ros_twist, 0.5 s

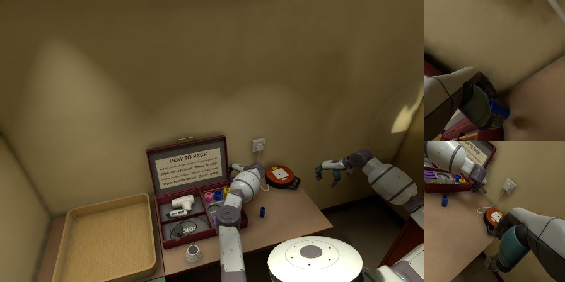R 709 -520 226, 1 0 -100, 90 44 1, 58, tips 22 19 153, 30 97 155, 5 97 155. L 1046 -78 61, 15 42 -89, -92 -26 -28, 52, tips 21 -22 153, 30 -94 154, 6 -94 155. Base. Camera -149 355 1249, 80 -21 -57, -27 -96 -3

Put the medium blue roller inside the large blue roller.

right_twist: {linear: {x: 0.000, y: 0.000, z: 0.000}, angular: {x: 0.00, y: 0.00, z: 0.00}}
right_gripper: {position: 0.058}
right_thumb: {thumb_x: 0.000, thumb_y: 0.000, thumb_z: 0.000}
right_index: {index_x: 0.000, index_y: 0.000, index_z: 0.000}
right_middle: {middle_x: 0.000, middle_y: 0.000, middle_z: 0.000}
left_twist: {linear: {x: 0.003, y: 0.014, z: -0.019}, angular: {x: 0.00, y: 0.00, z: 0.00}}
left_gripper: {position: 0.052}
left_thumb: {thumb_x: 0.000, thumb_y: 0.000, thumb_z: 0.000}
left_index: {index_x: 0.000, index_y: 0.000, index_z: 0.000}
left_middle: {middle_x: 0.000, middle_y: 0.000, middle_z: 0.000}
cmd_vel: {linear: {x: 0.000, y: 0.000}, angular: {z: 0.000}}
